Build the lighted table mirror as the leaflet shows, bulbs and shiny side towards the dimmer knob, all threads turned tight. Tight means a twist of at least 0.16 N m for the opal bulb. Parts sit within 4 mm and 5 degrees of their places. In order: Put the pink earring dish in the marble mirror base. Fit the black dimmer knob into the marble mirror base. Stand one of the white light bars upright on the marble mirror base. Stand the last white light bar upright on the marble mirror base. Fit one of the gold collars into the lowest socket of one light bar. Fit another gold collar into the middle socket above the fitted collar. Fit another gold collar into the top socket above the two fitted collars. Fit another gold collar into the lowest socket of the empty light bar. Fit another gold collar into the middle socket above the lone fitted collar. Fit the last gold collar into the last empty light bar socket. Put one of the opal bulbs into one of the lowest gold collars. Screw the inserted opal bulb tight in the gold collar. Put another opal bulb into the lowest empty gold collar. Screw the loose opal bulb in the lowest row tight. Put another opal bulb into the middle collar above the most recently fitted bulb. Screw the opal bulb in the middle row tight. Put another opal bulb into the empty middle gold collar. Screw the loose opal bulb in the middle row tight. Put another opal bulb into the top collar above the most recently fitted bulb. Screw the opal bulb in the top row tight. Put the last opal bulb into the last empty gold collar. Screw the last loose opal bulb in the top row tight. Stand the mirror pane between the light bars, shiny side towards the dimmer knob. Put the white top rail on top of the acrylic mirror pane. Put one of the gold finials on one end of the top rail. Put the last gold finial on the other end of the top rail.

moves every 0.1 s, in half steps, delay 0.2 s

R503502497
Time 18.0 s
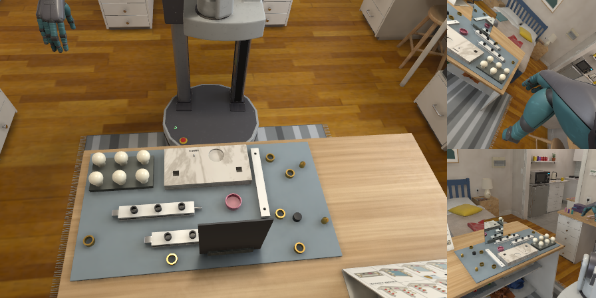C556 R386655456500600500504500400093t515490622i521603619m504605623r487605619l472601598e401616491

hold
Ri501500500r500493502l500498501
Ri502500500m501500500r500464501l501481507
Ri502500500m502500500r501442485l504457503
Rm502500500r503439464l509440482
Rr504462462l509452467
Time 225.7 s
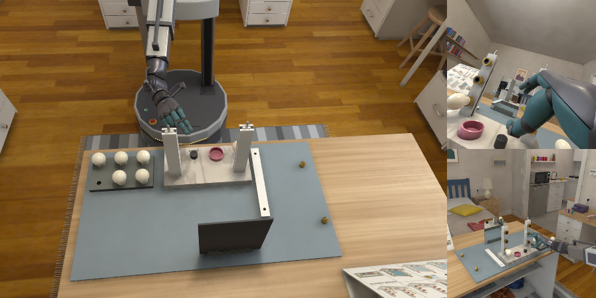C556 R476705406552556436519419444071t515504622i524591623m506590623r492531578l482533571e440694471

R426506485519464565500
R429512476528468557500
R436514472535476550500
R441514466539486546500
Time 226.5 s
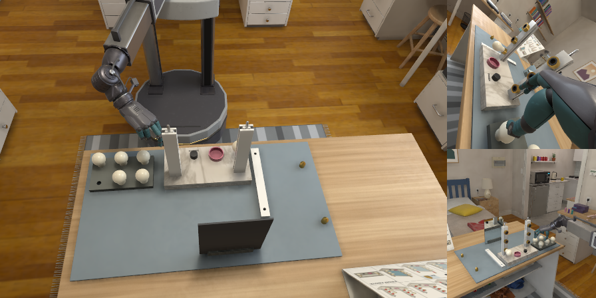C556 R447708398508598482583483447071t515504622i524591623m506590623r492531578l482533571e422666437

R484530479513502515500
R493534490506502508500
R498528496
R501518499500500500500
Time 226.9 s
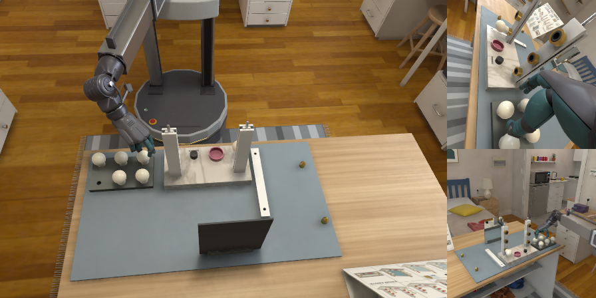C556 R441713393492600498583505444071t515504622i524591623m506590623r492531578l482533571e423666427

hold
hold
hold
hold
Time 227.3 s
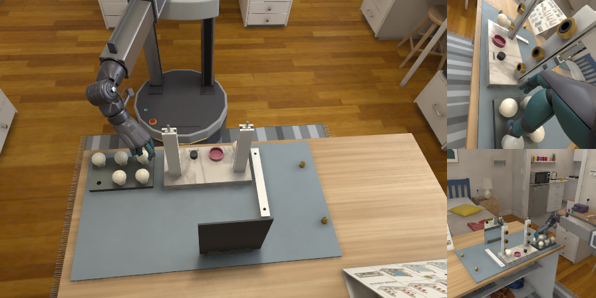C556 R441715393492600499582506444071t515504622i524591623m506590623r492531578l482533571e424667427

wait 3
R500526497t500503500i500497500m500497499l500499500
R500548497t500505500i500495500m500495499l500499500
R499554499i500494500m500495500l501500500
R499546499t500503500i500493500m500495500l501501500
R500530500t500502500i500493500m500495500
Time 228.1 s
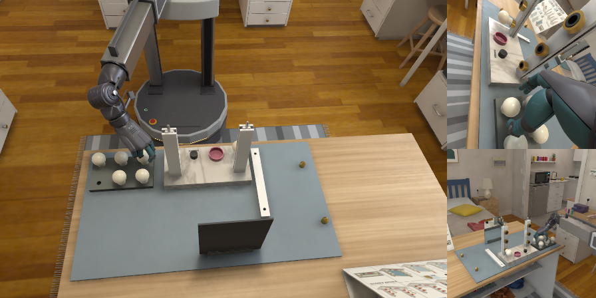C556 R441722393492600499582506444064t515508622i524587623m506587622r492531578l482532571e424674427

Rt500502500i500493500m500495500
R500502497t500503500i500494500m500495500
Rt500504500i500495500m500495500
Rt500504500i500495500m500495500
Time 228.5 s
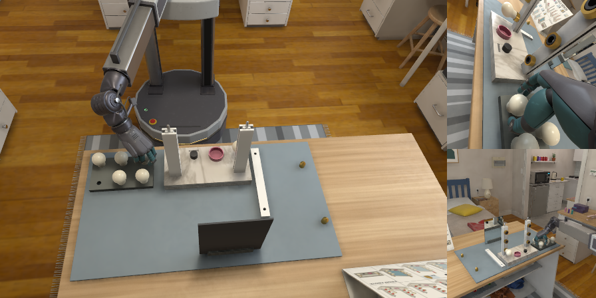C556 R441726393492600499582506444054t515511622i524578623m506581623r492531578l482532570e424677427

Rt500504500i500496500m500496500
Rt500504500i500496500m500496500
Rt500504500i500496500m500496500
Rt500504500i500496500m500496500
